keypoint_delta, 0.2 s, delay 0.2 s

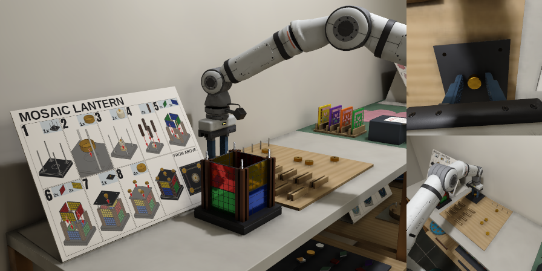R 34 380 1235, 0 100 1, -67 0 -74, 40. Camera 423, -1 24 97, 100 2 0

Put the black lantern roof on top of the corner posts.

R500500500482500479519500521
